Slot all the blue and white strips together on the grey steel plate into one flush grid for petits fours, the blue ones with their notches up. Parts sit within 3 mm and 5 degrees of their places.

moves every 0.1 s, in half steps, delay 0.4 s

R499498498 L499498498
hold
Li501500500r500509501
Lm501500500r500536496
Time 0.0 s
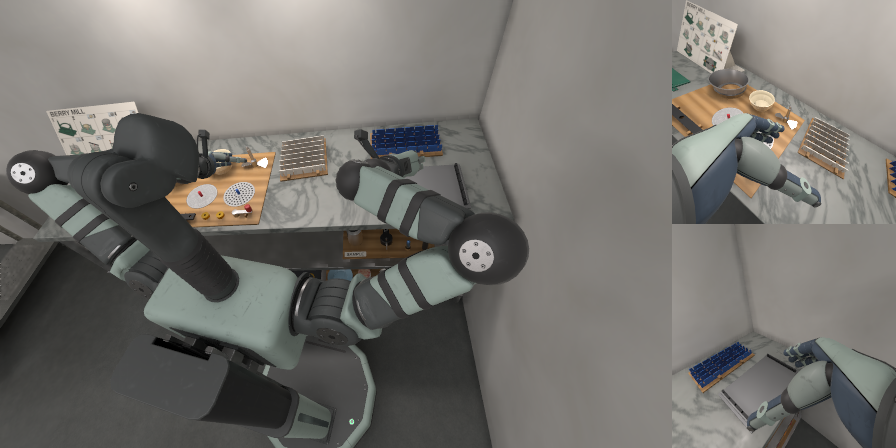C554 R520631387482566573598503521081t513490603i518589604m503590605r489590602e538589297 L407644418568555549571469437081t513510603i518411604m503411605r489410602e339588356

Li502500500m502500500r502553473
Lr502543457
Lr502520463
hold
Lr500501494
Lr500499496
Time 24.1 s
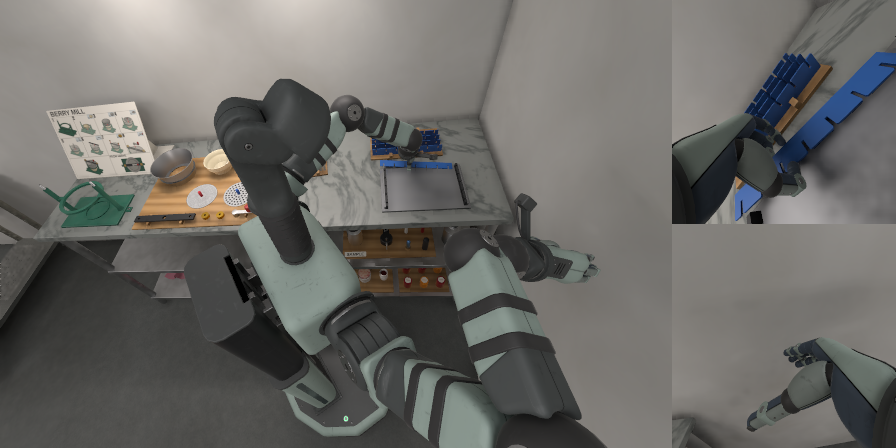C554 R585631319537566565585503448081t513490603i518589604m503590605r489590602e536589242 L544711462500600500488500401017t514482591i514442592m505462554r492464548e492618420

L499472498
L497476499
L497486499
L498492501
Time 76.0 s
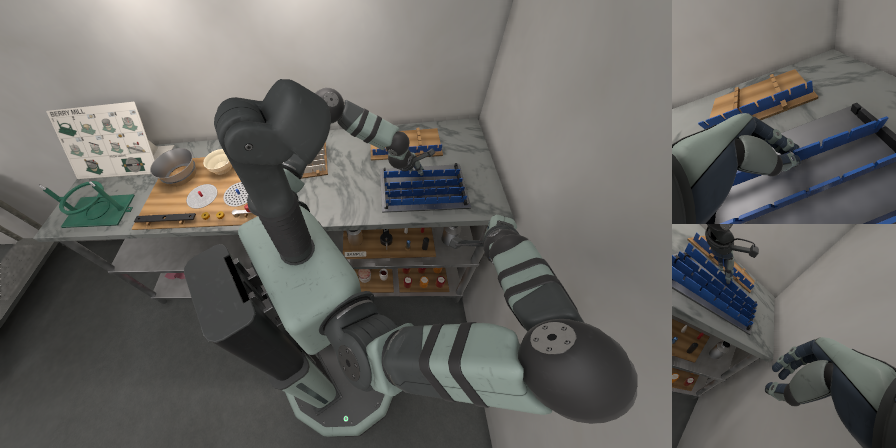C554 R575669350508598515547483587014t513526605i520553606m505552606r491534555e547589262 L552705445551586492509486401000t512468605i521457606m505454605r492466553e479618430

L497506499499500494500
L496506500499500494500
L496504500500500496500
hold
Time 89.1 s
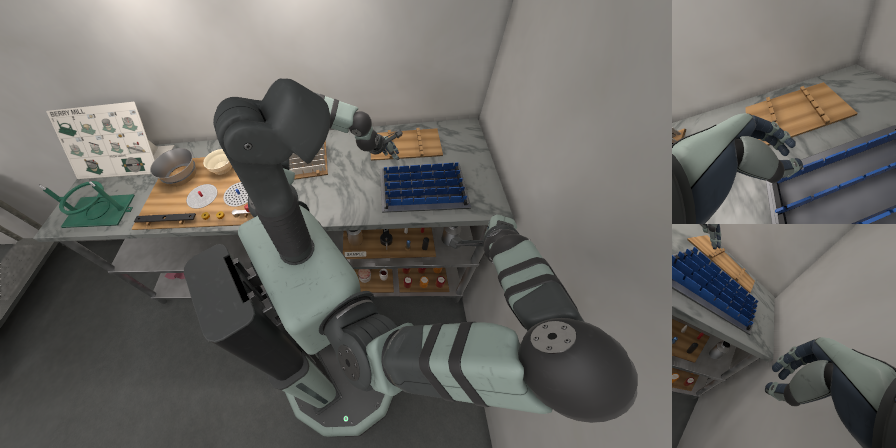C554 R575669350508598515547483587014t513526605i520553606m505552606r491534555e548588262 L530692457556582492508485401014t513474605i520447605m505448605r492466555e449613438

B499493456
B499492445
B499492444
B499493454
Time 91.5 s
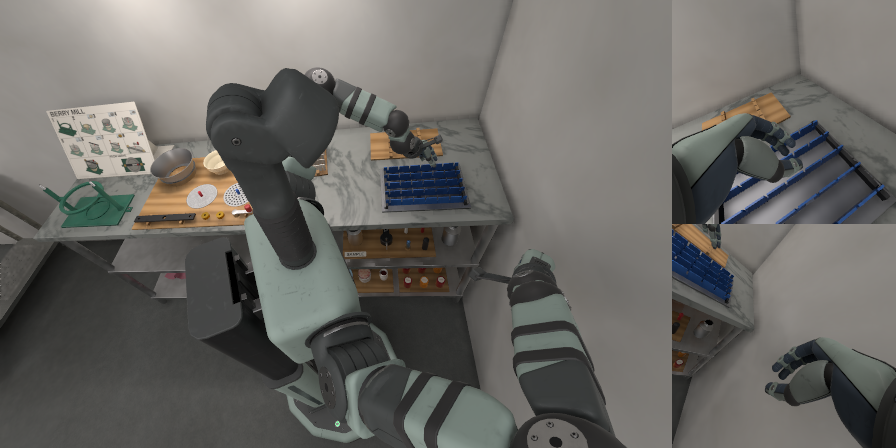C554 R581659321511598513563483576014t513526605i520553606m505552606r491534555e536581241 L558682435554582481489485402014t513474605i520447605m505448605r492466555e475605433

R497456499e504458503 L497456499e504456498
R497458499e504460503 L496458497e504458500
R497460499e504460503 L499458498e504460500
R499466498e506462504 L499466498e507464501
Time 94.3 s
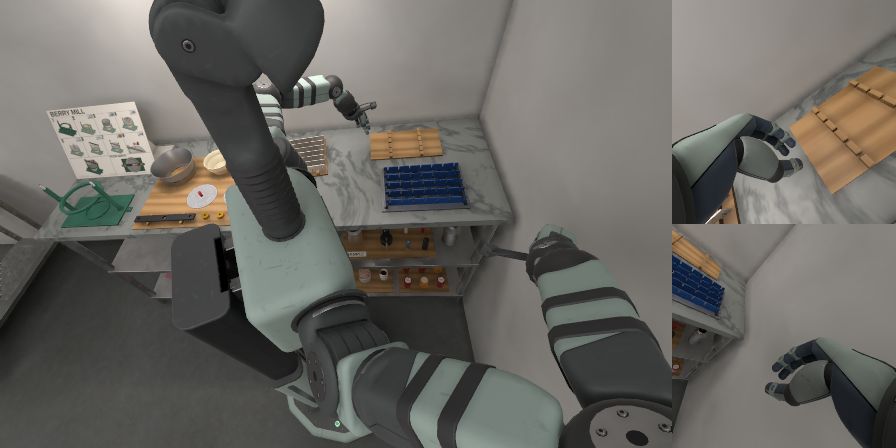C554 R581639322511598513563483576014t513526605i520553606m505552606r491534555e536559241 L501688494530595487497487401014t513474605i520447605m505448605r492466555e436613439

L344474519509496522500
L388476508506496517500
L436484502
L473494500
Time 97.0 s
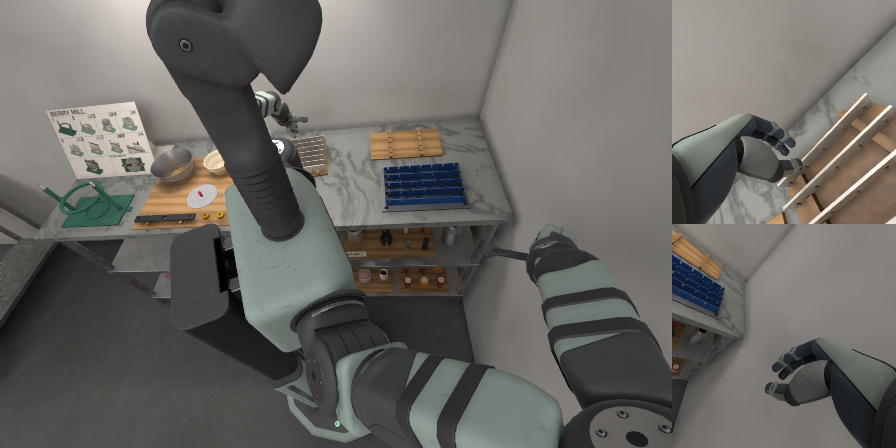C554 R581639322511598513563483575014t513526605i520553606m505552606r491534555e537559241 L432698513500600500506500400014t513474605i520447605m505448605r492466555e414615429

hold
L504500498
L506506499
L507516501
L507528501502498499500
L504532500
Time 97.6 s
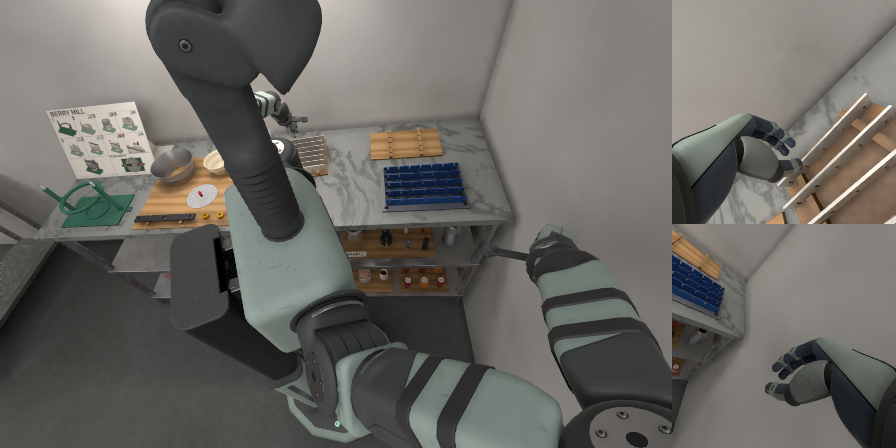C554 R581639322511598513563483575014t513526605i520553606m505552606r491534555e537559241 L432698513500600500506500400014t513474605i520447605m505448605r492466555e414615429

L502532499t500498500i500501500m500502500
L497522499t500494500i500504500m500505500
L499510498
Lt500494500i500505500m501505500
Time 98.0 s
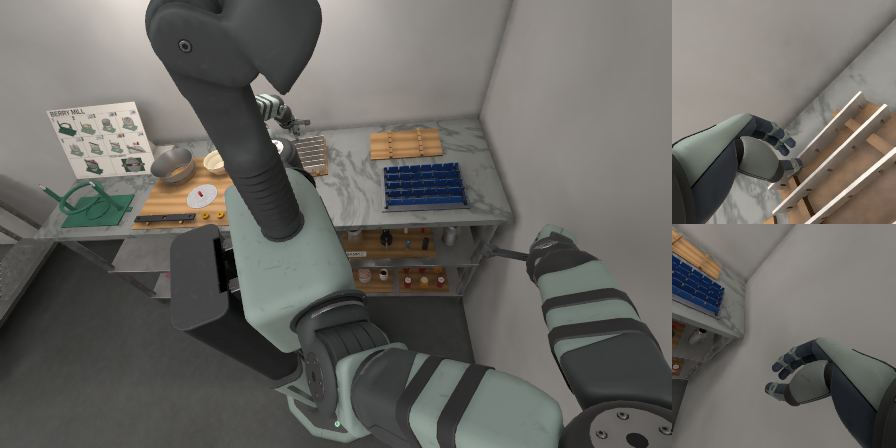C554 R581639322511598513563483575014t513526605i520553606m505552606r491534555e537559241 L433702513500600500507500400014t513474605i520447605m505448605r492466555e416616431

Lt500494500i500505500m501505500
L498498496t500495500i500505500m500505500
Lt500499499i499505500m500501499
Lt500494498i499501499m499503498
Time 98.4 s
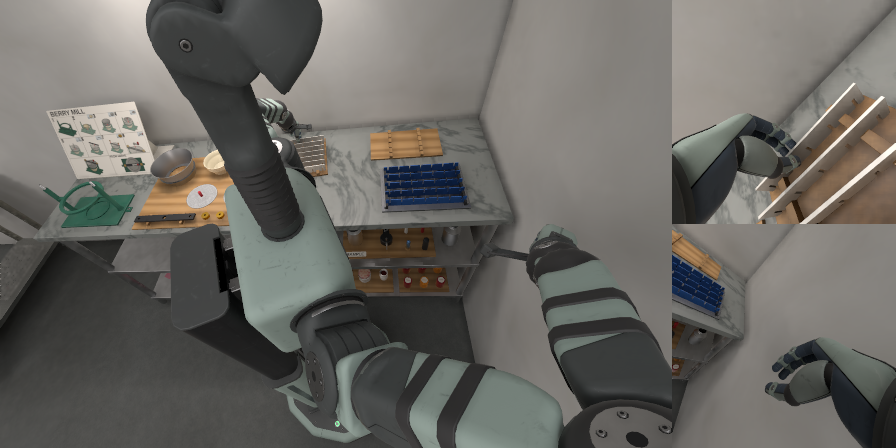C554 R581639322511598513563483575014t513526605i520553606m505552606r491534555e537559241 L434707513500600500507500400005t513469605i520451605m505452605r492466555e420617433

Lt501492497r500500498
hold
L498490496t501494498r500500497
L500478496t500495499m500503499
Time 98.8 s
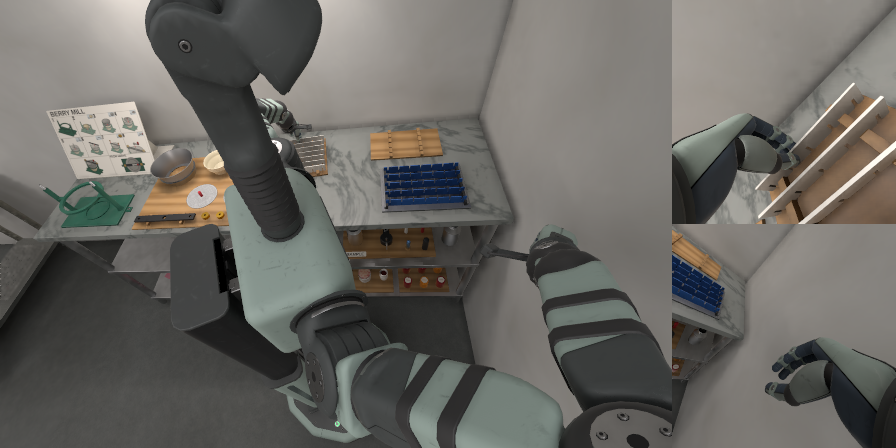C554 R581639322511598513563483575014t513526605i520553606m505552606r491534555e537559241 L434707513500600500507500400000t513468605i520455606m506454606r492466555e420617433

L498456496t500496499
L498440496
L498448496
L501464497
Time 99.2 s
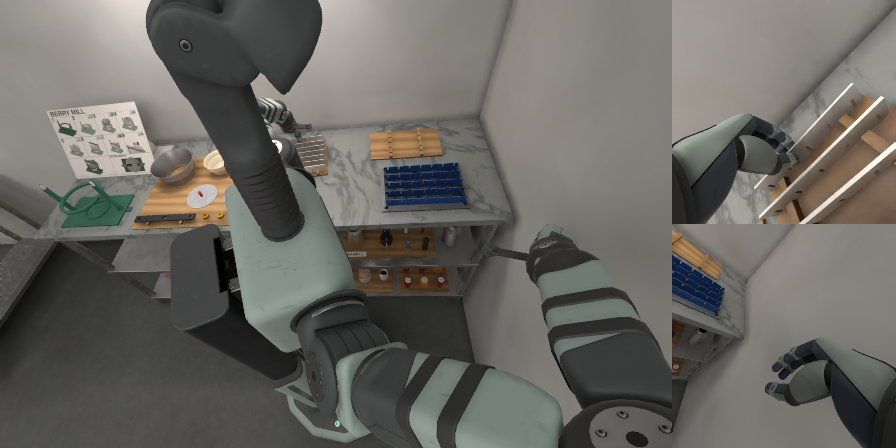C554 R581639322511598513563483576014t513526605i520553606m505552606r491534555e537559241 L433705513500600500507500400000t512466605i520454605m505454606r492466553e418617432

L499482498
Lr500500501
hold
Lm500502499
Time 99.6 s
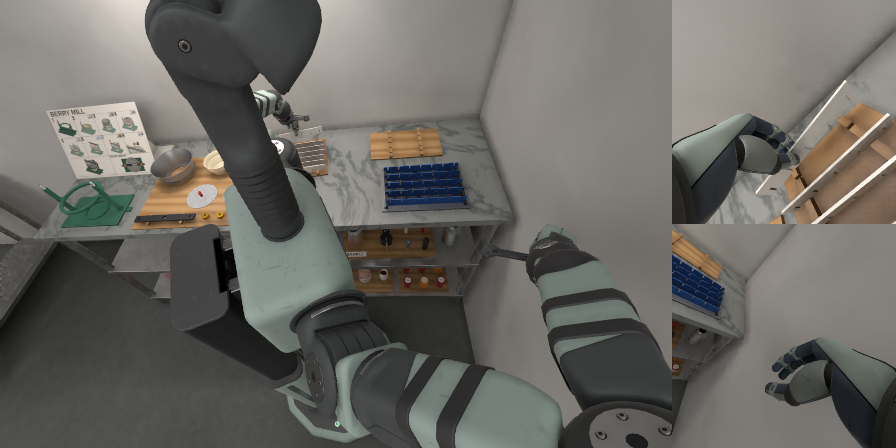C554 R581639321511598513563483575014t513526605i520553606m505552606r491534555e537559241 L433696513500600501507501400000t512466605i520453605m505454606r492466552e414615430

L500496496500502500500
L506494490500504500500
L518490482500510500500
L546484462500526500500
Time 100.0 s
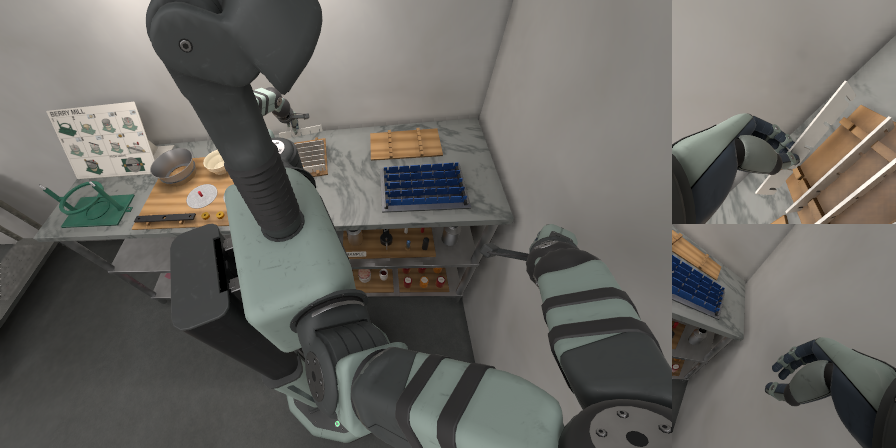C554 R581639322511598513563483575014t513526605i520553606m505552606r491534555e537559241 L433695513500600500507500400000t512466605i520453605m505454606r492466553e414614429

L571484440500542500500
L588488425502552499500
L596494419501556497500
L602498416501558497500
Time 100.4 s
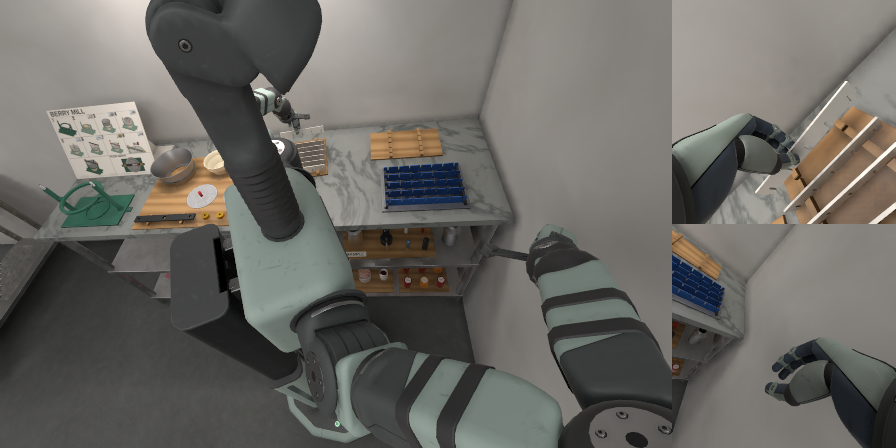C554 R581639322511598513563483575014t513526605i520553606m505552606r491534555e537559241 L438693510500600500498500400000t512466605i520453605m505454606r492466553e411613427

L602498418499558498500
L602500416500558500500
L602498416501558497500
L602498416501558497500
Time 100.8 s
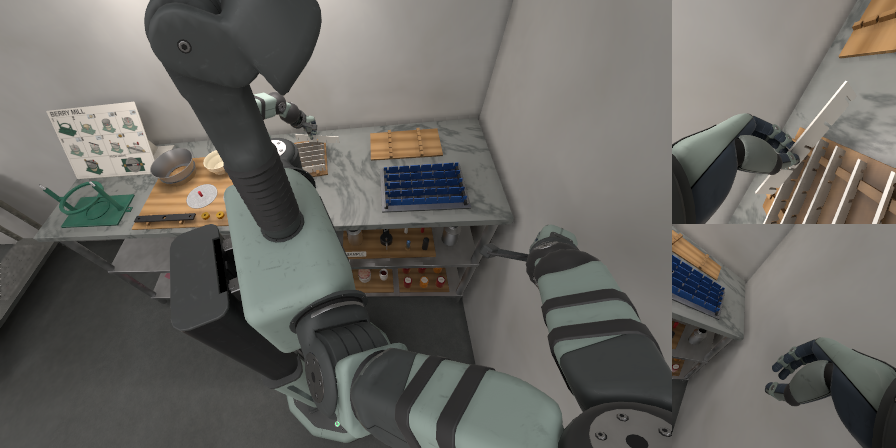C554 R581639321511598513563483575014t513526605i520553606m505552606r491534555e537559241 L455692495501600501464501407000t512466605i520453605m505454606r492466553e406612424

L600498417502558499500
L602498416502560499500
L602498416499558498500
L602498418499558498500
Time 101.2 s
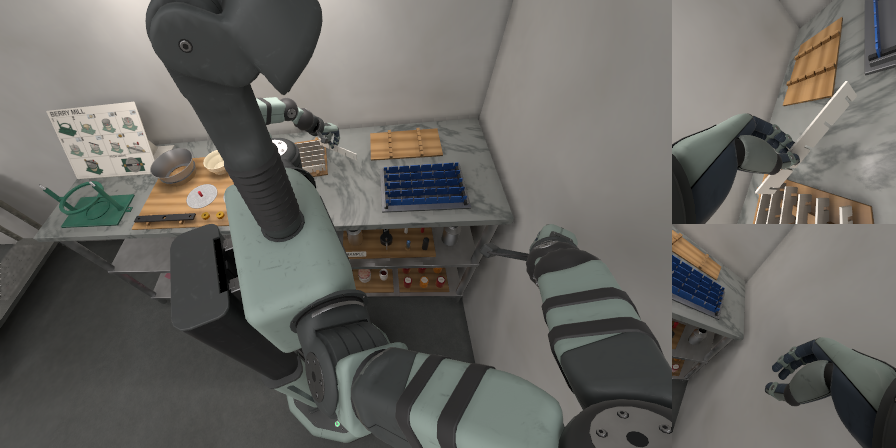C554 R581639322511598513563483575014t513526605i520553606m505552606r491534555e537559241 L476692478502600501429502429000t512466605i520453605m505454606r492466553e406611424

L601498419502558499500
L592498424502554499500
L582500431502548499500
L566504445499538498500
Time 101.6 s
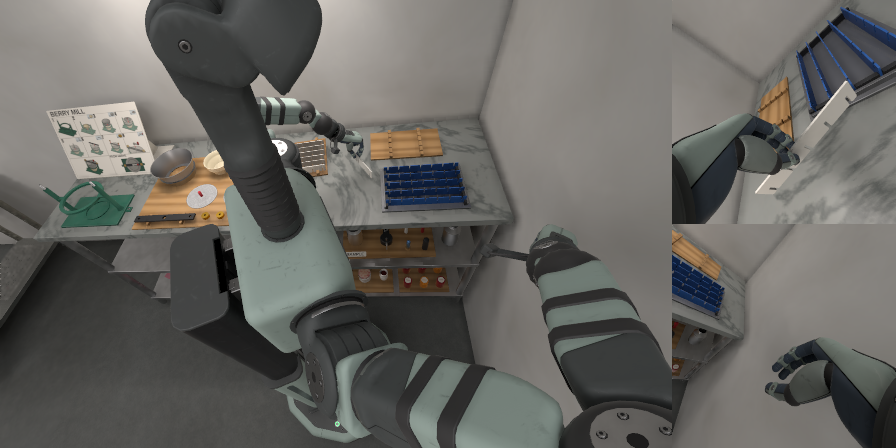C554 R581639322511598513563483575014t513526605i520553606m505552606r491534555e537559241 L498692461503600501406503465000t512466605i520453605m505454606r492466553e413611429

L547510459500526500500
L526510476500516500500
L512506488
L502502495499502498500
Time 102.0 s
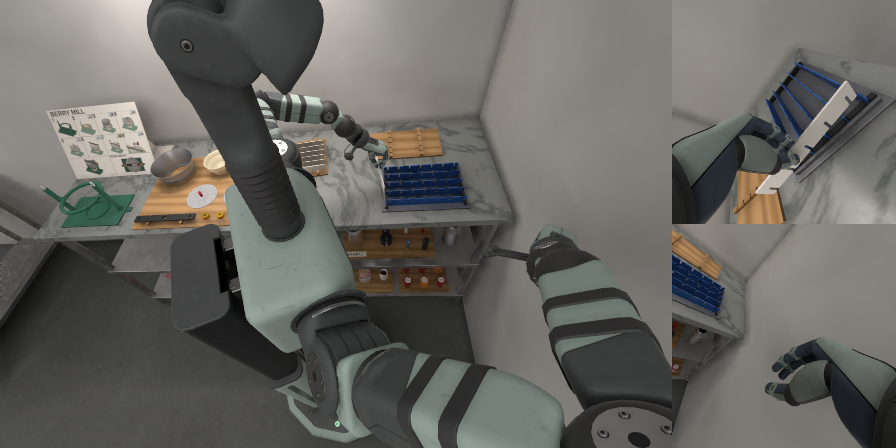C554 R581639322511598513563483575014t513526605i520553606m505552606r491534555e537559241 L516692445504600501400504502000t512466605i520453605m505454606r492466553e427613436

hold
hold
L499498498
hold
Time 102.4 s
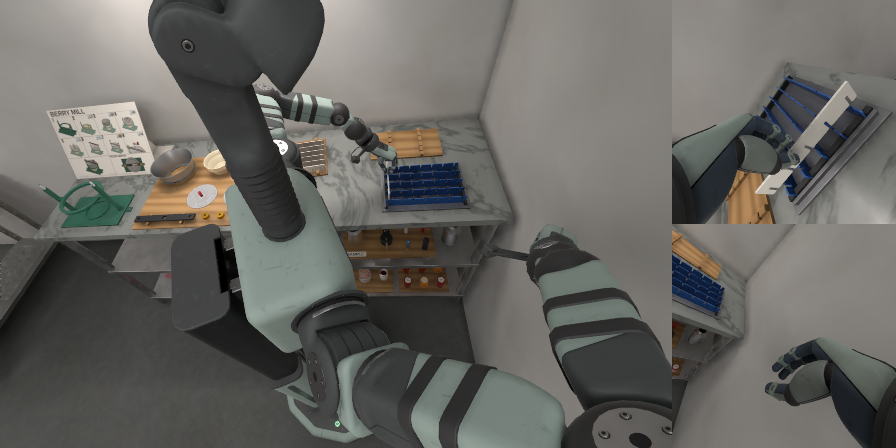C554 R581639322511598513563483575014t513526605i520553606m505552606r491534555e537559241 L522694441504600500401504512000t512466605i520453605m505454606r492466553e434614439

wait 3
L499500498503500501500
L503502496
L504506496504500500500
L504506496504498500500
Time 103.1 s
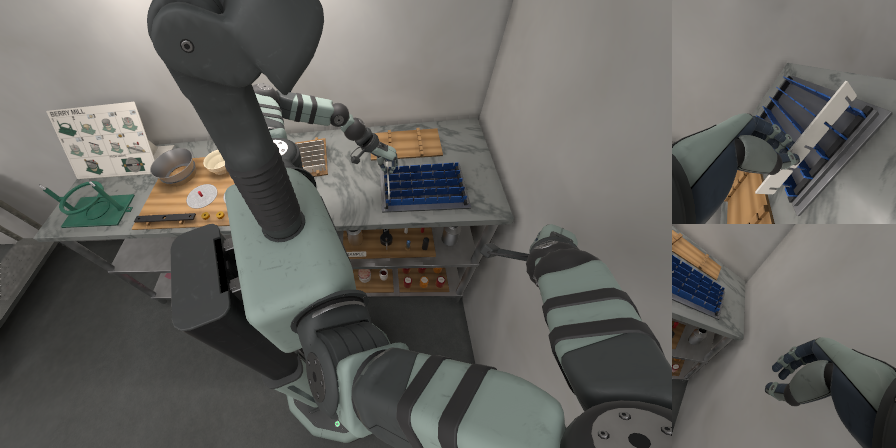C554 R581639322511598513563483575014t513526605i520553606m505552606r491534555e537559241 L522695441505600500401504512000t512466605i520453605m505454606r492466553e434614439

L503506496
L501506497502500499500
L499508498
L499508498
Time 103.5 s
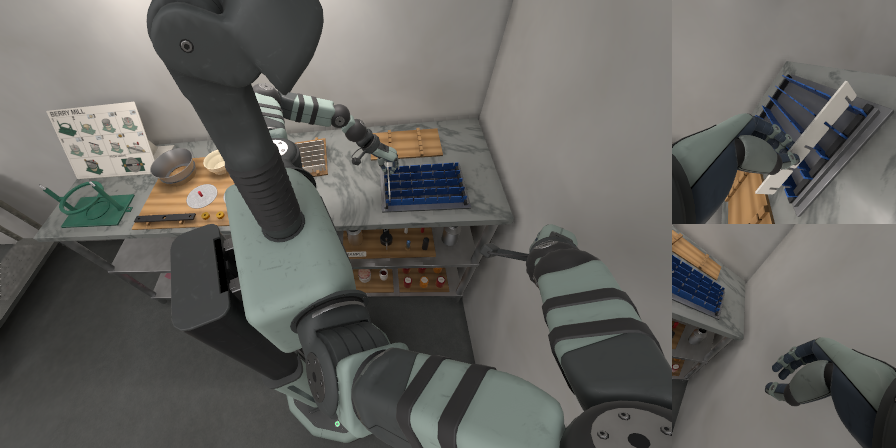C554 R581639322511598513563483575014t513526605i520553606m505552606r491534555e537559241 L522696441504600502401504512000t512466605i520453605m505454606r492466553e435614439

L499510498
L499510498
L499510498
L499508498
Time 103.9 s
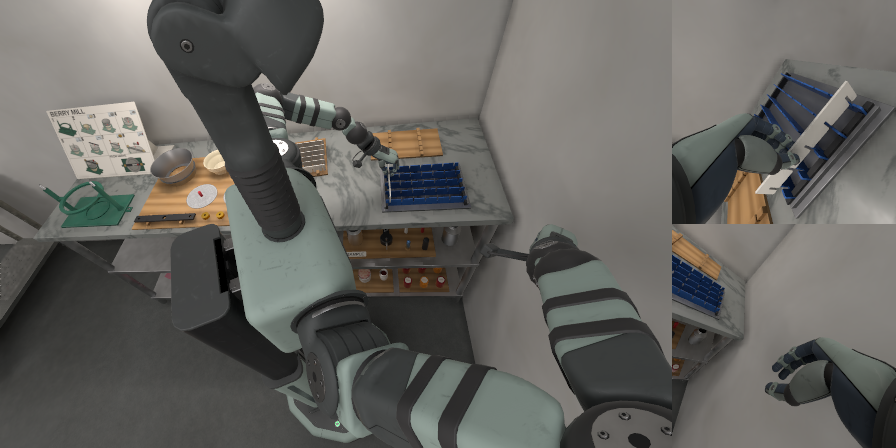C554 R581639322511598513563483575014t513526605i520553606m505552606r491534555e537559241 L523698441504600503401504512000t512466605i520453605m505454606r492466553e436614439

L498510496
L498510496
L499508498
L499508498
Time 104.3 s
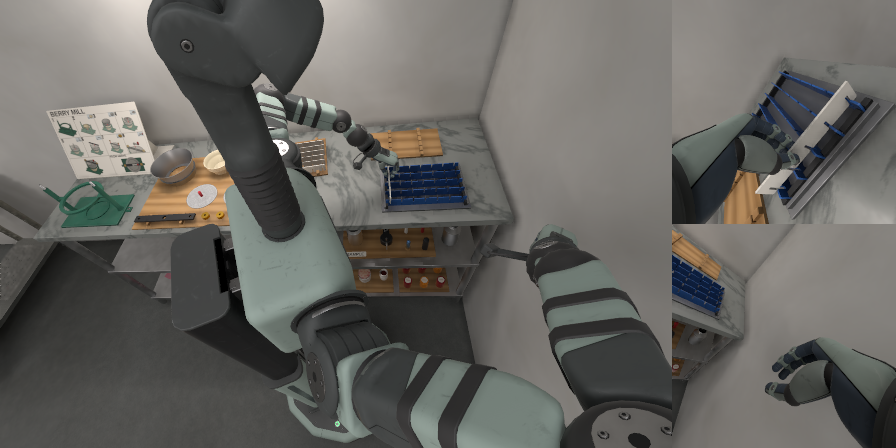C554 R581639322511598513563483575014t513526605i520553606m505552606r491534555e537559241 L523700441504600503401504512000t512466605i520453605m505454606r492466553e437615440

L499508498
L499508498498500501500
L499508498496500500500
L499510498496500500500
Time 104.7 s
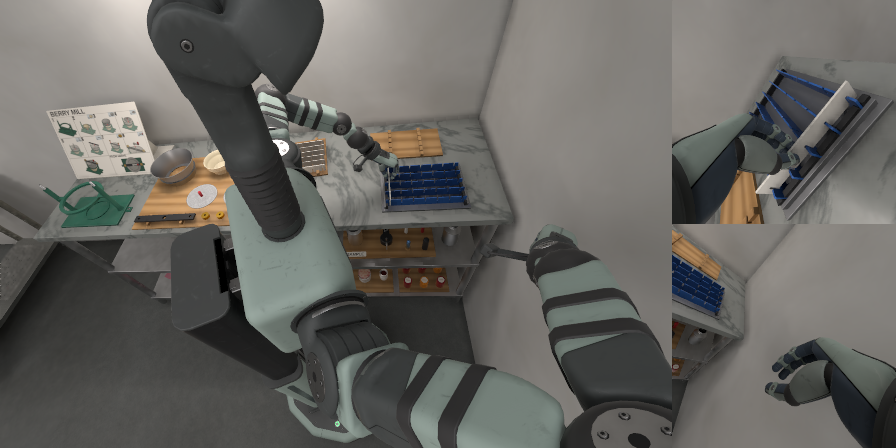C554 R581639322511598513563483575014t513526605i520553606m505552606r491534555e537559241 L523702441504600503401504512000t512466605i520453605m505454606r492466553e438615440

L497510499496500500500
L497510499
L499508498
L498498496
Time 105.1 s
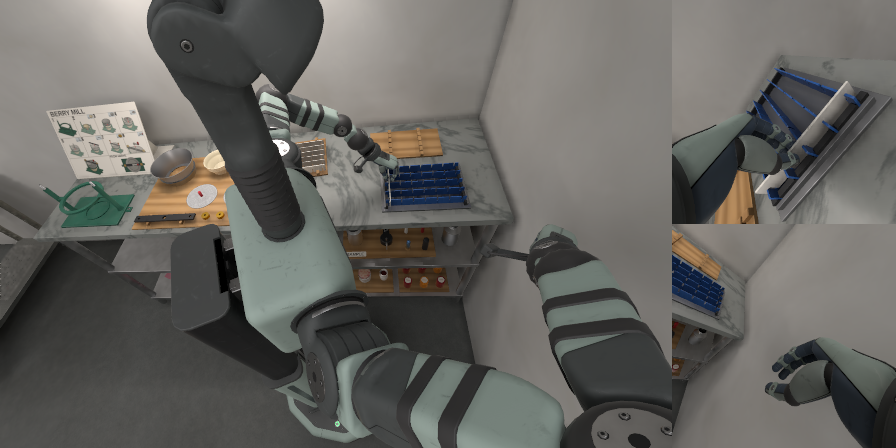C554 R581639322511598513563483575014t513526605i520553606m505552606r491534555e537559241 L523705441504600501401504512000t512466605i520453605m505454606r492466553e440615440

hold
hold
hold
hold
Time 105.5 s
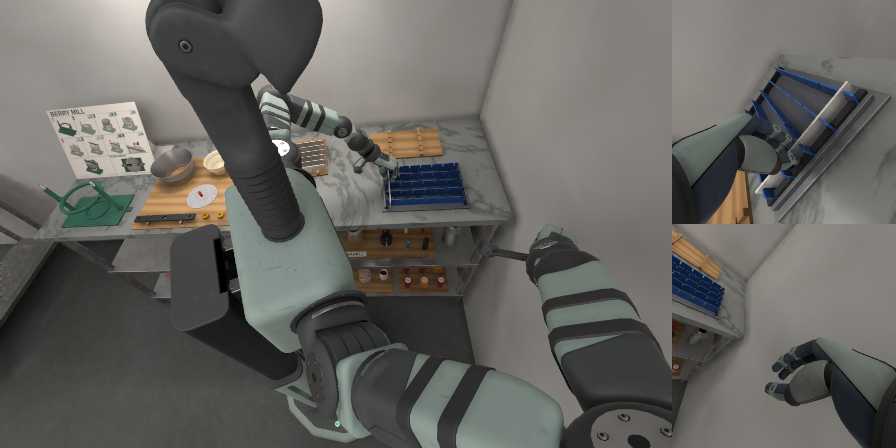C554 R581639321511598513563483575014t513526605i520553606m505552606r491534555e537559241 L523706441504600500401504512000t512466605i520453605m505454606r492466553e441616440

hold
Lt499497499
L499500498t500499500i500501500m500501500
Lt500501500i500499500m500499500
L499498498
L499492498t500501500i500499500m500499500
L499482498t500502500i500499500m500499500
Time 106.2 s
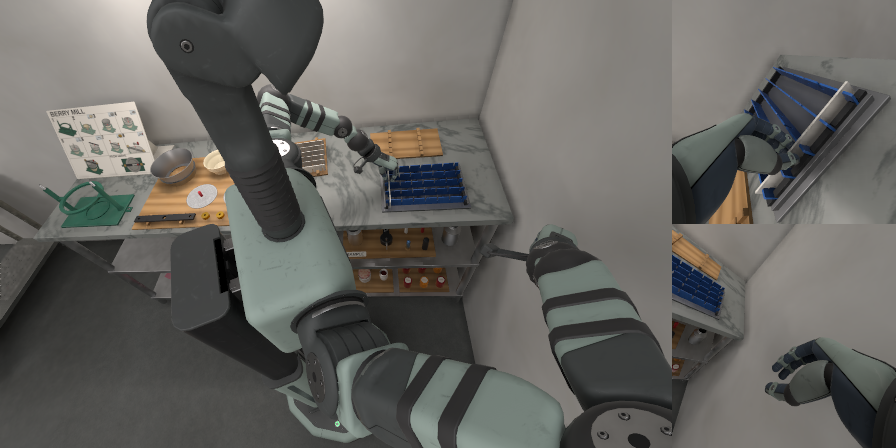C554 R581639322511598513563483575014t513526605i520553606m505552606r491534555e537559241 L523706441504600500401504512000t512466605i520453605m505454606r492466553e441616440

L496466500500498500500t500503500i500497500m500497500
L490454503500494500500t500507500i500494500m500494500
L470458515500484500500r500500501
L447470533500472500500t500504499i500497500r500500502
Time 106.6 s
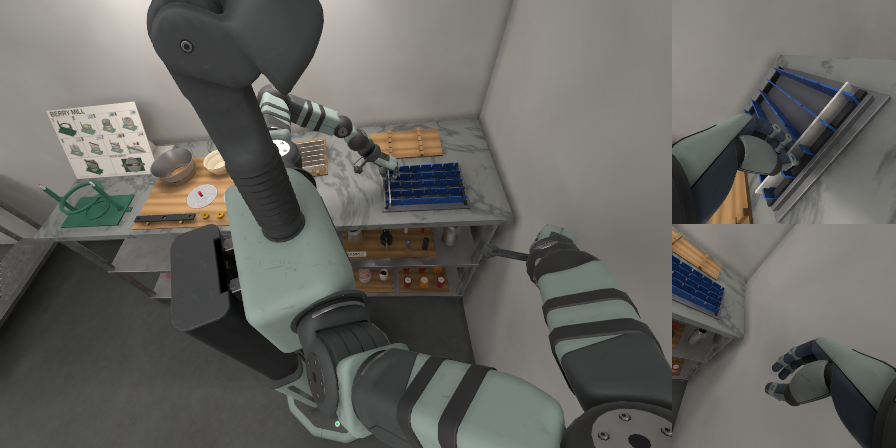C554 R581639322511598513563483575014t513526605i520553606m505552606r491534555e537559241 L523705441504600500401504512003t512468605i520452605m505453606r492466553e440615440

L423486551500460500500i500501500m500499499
L408494561500450500500i500501500
L401498567498446501500
L399498566498444501500
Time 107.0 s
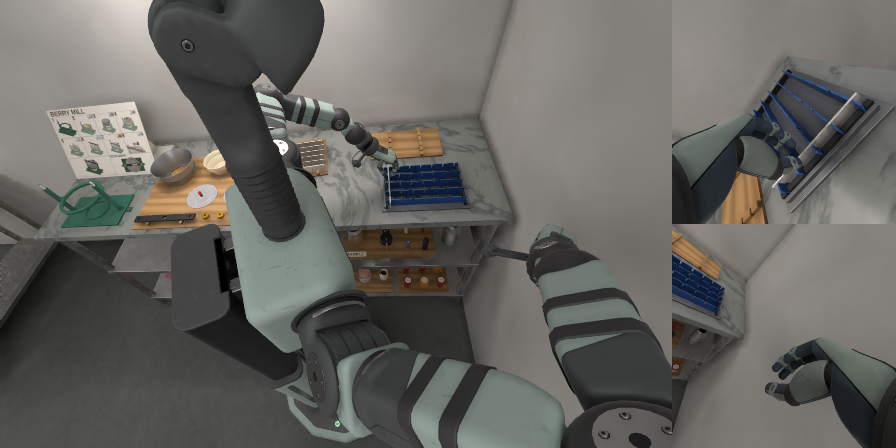C554 R581639322511598513563483575014t513526605i520553606m505552606r491534555e537559241 L520698443504600500400504507013t512473605i520447605m505448606r492466553e434614439

L399500567501444502500t500499500
L401498567501444502500
L401498567499444503500
L399498567498444501500
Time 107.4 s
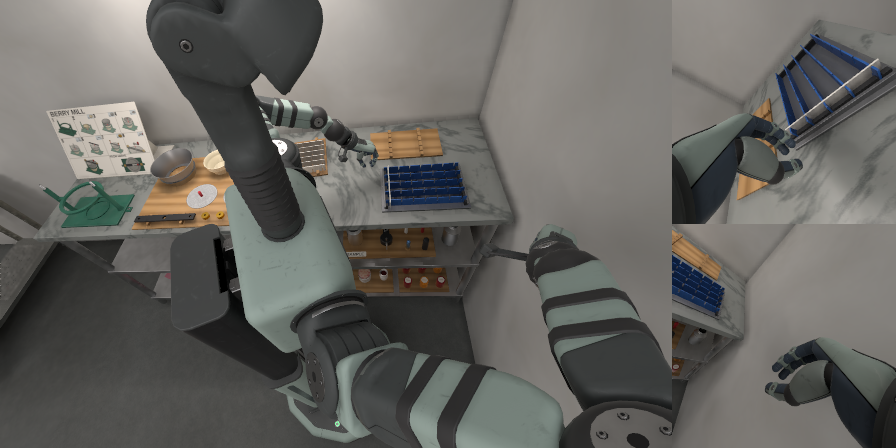C554 R581639322511598513563483575014t513526605i520553606m505552606r491534555e537559241 L503696455504600500404503473015t512475604i520447605m505447605r492466555e419613433

L399498567500446500500
L399498567501446502500
L399498567501444502500
L401498567501444502500
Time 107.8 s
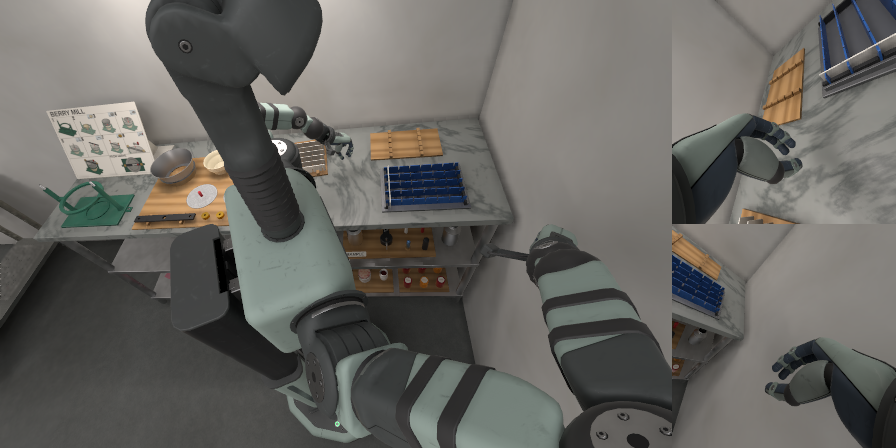C554 R581639322511598513563483575014t513526605i520553606m505552606r491534555e537559241 L482696470502600501423502437014t513474604i520447605m505447605r492466555e408612426

L400498565500444500500
L404498563498448501500
L414498556499452503500
L428498549501460502500
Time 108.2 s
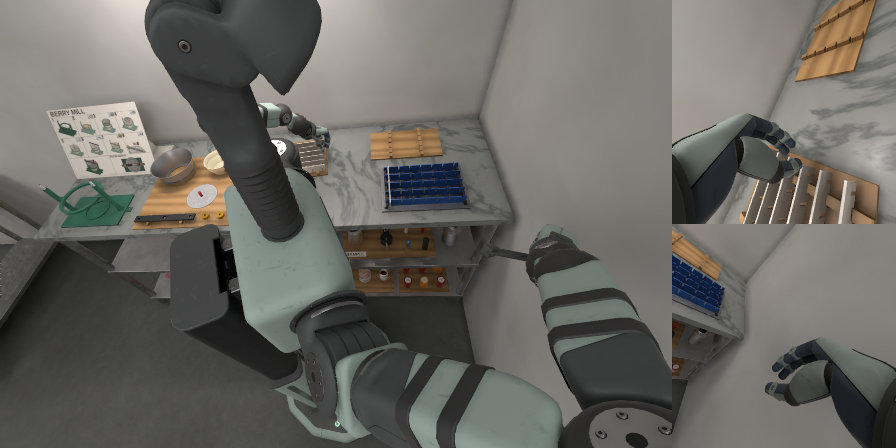C554 R581639322511598513563483575014t513526605i520553606m505552606r491534555e537559241 L461696486501600501453501412014t513474604i520447605m505447605r492466555e404612422

L446498535501470502500
L464502522501480502500
L481508512501488502500
L490514503
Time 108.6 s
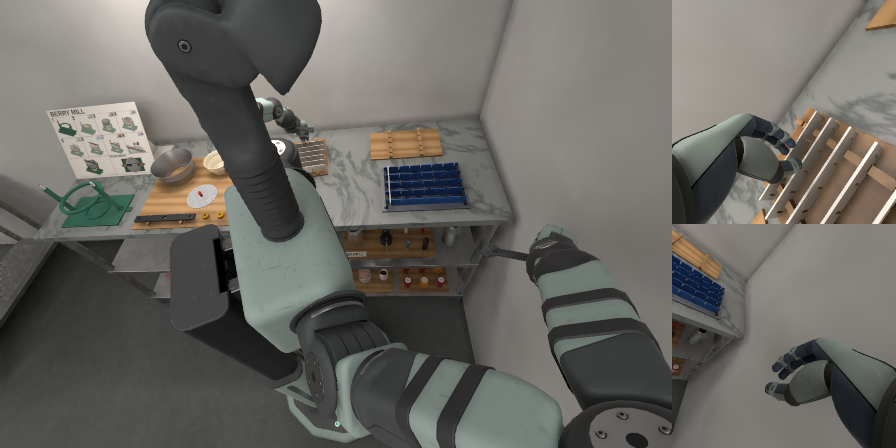C554 R581639322511598513563483575014t513526605i520553606m505552606r491534555e537559241 L440697501500600500493500400014t513474604i520447605m505447605r492466555e406613424

L497512499
L499508498
hold
L498500496
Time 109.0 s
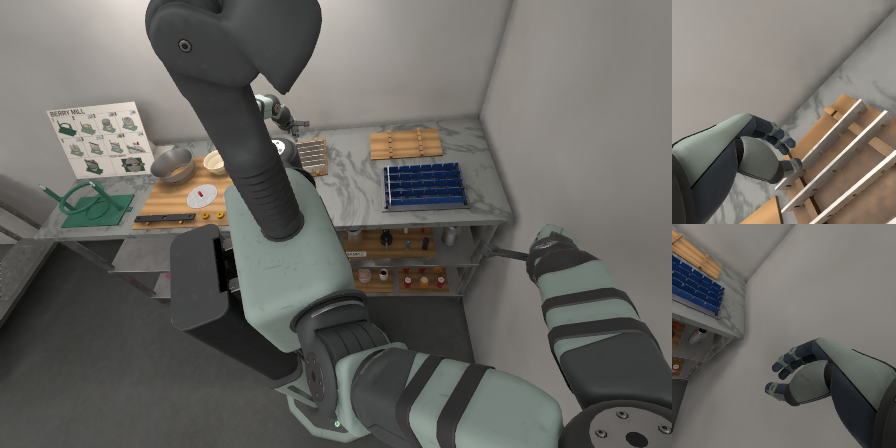C554 R581639322511598513563483575014t513526605i520553606m505552606r491534555e537559241 L433698506500600500506500400014t513474604i520447605m505447605r492466555e408614426

hold
hold
L498502496
L498510496
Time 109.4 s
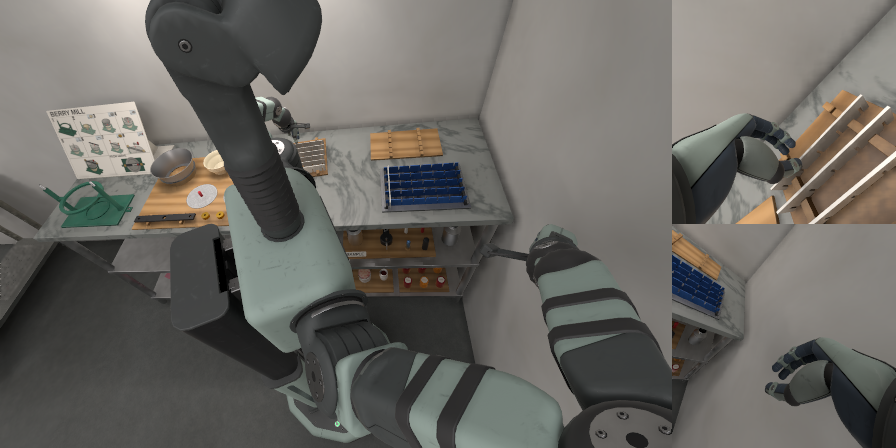C554 R581639322511598513563483575014t513526605i520553606m505552606r491534555e537559241 L433700506499600500507500400014t513474604i520447605m505447605r492466555e409614426

L499520498
L499528498i500501500m500501500
L499526498t500496500i500505500m500504500
L499516498
L499506498i500505500m500504500
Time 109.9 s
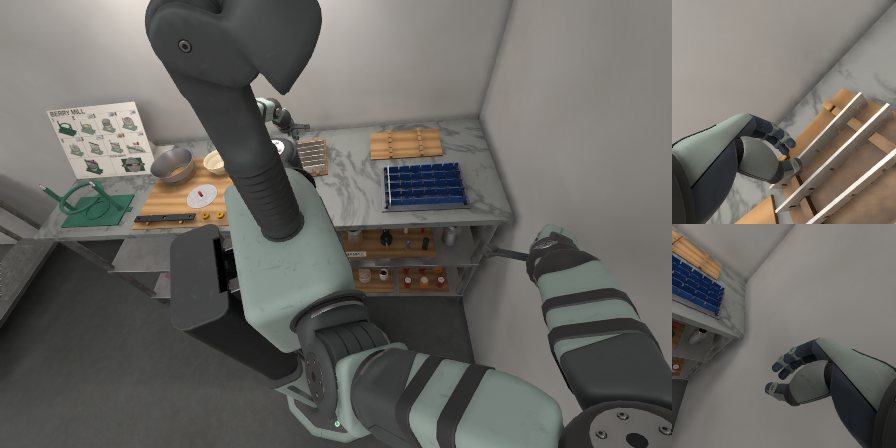C554 R581639322511598513563483575014t513526605i520553606m505552606r491534555e537559241 L433701506499600500507500400014t513474604i520447605m505447605r492466555e410615427

Lt500497500i500505500m500505500
Lt500497500i500505500
Lt500497500i500505500m500505500
Lt500499500i500502500m500503500
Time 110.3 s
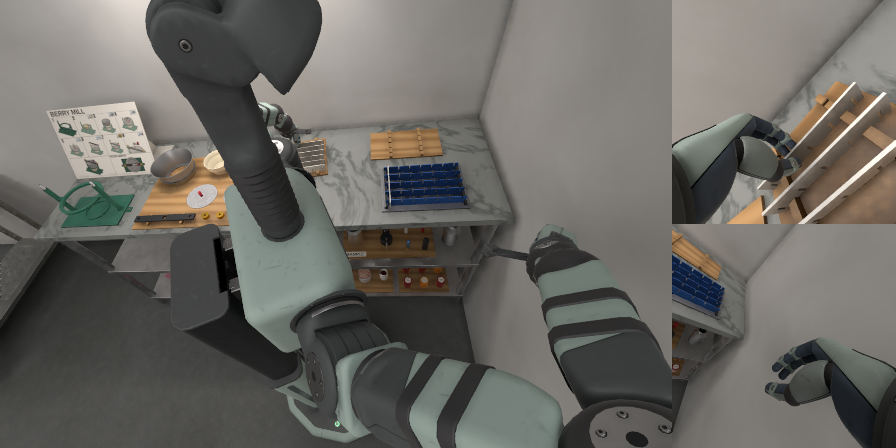C554 R581639322511598513563483575014t513526605i520553606m505552606r491534555e537559241 L433706506499600500507500400008t513471604i520451605m505450605r492466555e412616428

Lt500496499i499502499m500501499
L498496496r500500498
L498490496499500498500t500497499
L498478496i500500499r500500498
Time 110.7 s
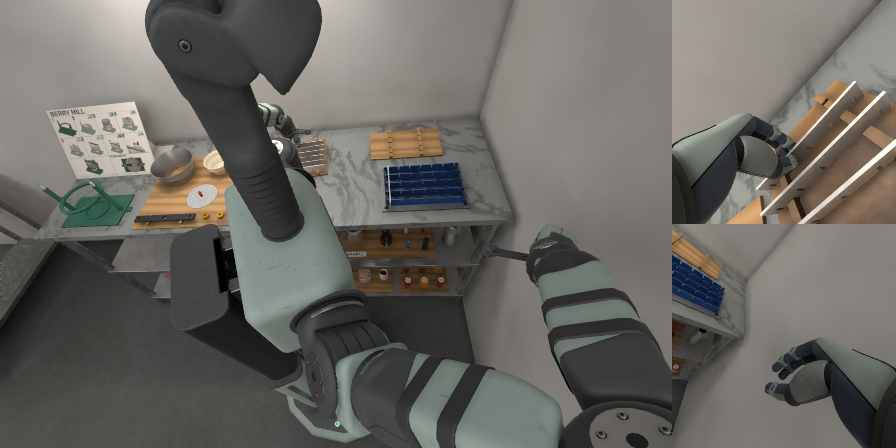C554 R581639322511598513563483575014t513526605i520553606m505552606r491534555e537559241 L433707506499600500507500400001t513469604i521455606m505455605r492466555e412616428

L498456496i500499499
L498440496t501497499m500499500
L498446496
L499466498t501498499i501498500m500501500
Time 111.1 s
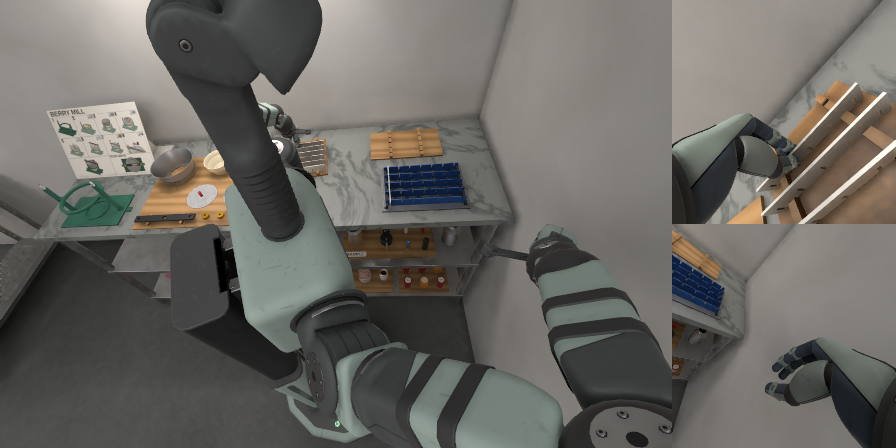C554 R581639322511598513563483575014t513526605i520553606m505552606r491534555e537559241 L433706506500600500507500400000t512469605i520457606m506456604r492466554e412616428

L499484498
Li501497500
L499498498i500497500
hold
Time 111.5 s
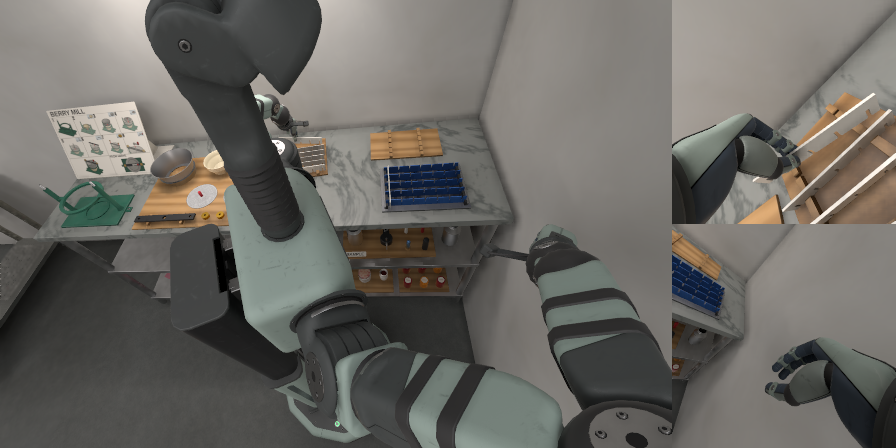C554 R581639322511598513563483575014t513526605i520553606m505552606r491534555e537559241 L433696505500600500507500400001t512469604i519458605m506454605r492466553e408613425

L500498496i500498500
L507496492502504499500
L517494485502508499500
L543492470500518500500
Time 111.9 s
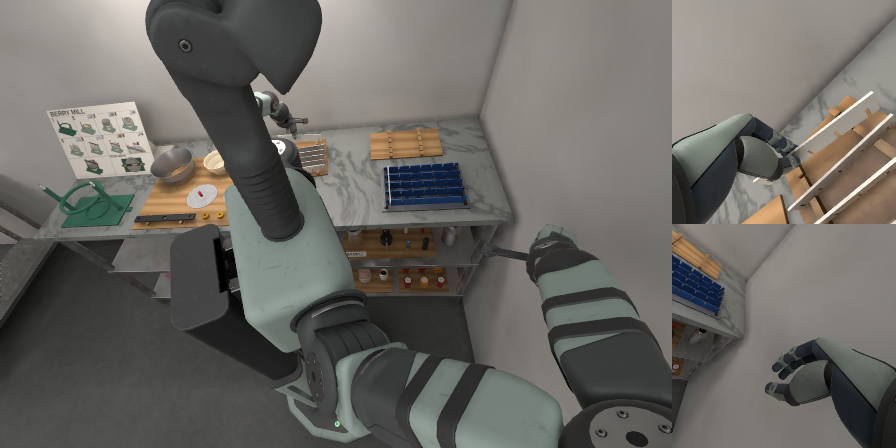C554 R581639322511598513563483575014t513526605i520553606m505552606r491534555e537559241 L433695506500600500507500400001t512470604i520458606m506455605r492466553e408613425

L571494454499530498500
L592496441499538498500
L600496435499542498500
L605498433499546498500
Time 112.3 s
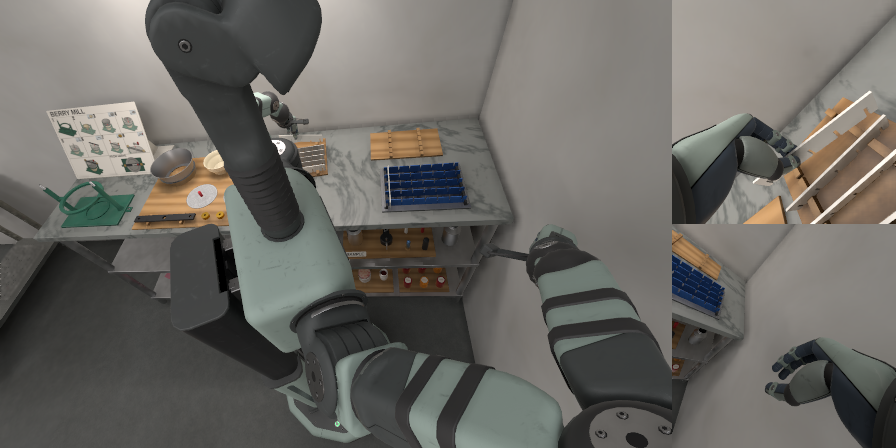C554 R581639322511598513563483575014t513526605i520553606m505552606r491534555e537559241 L435694504500600500504500400001t512470604i519458606m506455605r492466553e407613424

L605498433499546498500
L607498432499546498500
L605498433499544498500
L605498433499544498500
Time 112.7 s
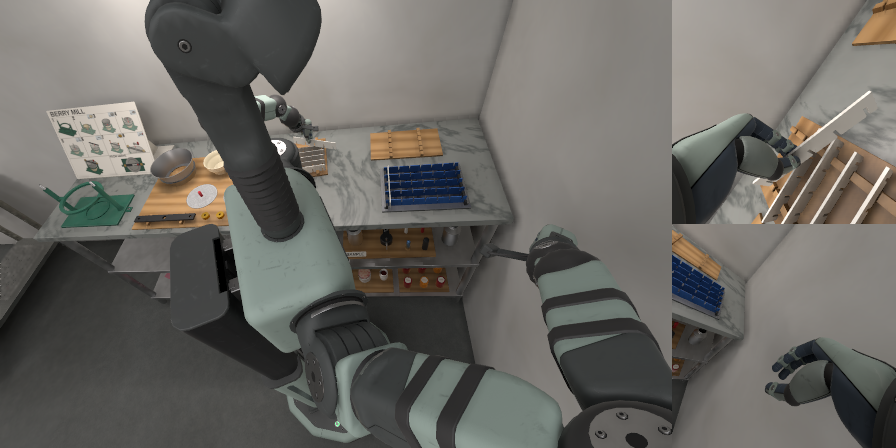C554 R581639322511598513563483575014t513526605i520553606m505552606r491534555e537559241 L452694493501600499479500402001t512470604i519458606m506455605r492466553e405611423

L603498433499544498500
L607498432498546496500
L605498433498546496500
L605498433499544498500
